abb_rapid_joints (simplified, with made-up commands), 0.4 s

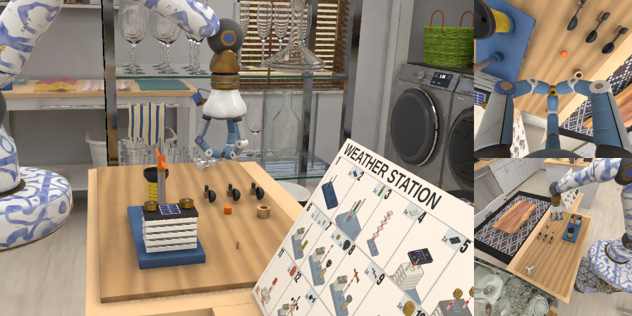R joints 18 29 12 91 -7 59 -1, 550 -78 1035, 2 0 -100, 100 -4 2, 11, tips 0 -14 132, 12 6 132, -11 6 132. Torso joints 580. Base. Camera 281 -1132 1336, 26 93 -27, 96 -26 3
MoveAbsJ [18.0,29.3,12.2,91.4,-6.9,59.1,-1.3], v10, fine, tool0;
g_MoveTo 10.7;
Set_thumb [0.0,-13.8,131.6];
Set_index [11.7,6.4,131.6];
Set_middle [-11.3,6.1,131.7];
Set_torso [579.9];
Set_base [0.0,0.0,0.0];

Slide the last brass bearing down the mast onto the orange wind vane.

MoveAbsJ [26.8,11.3,12.5,103.8,-2.4,65.1,-15.4], v400, fine, tool0;
g_MoveTo 0.0;
Set_thumb [0.0,-9.8,129.2];
Set_index [5.2,3.3,127.4];
Set_middle [-5.5,3.2,128.3];
Set_base [0.0,0.1,0.0];
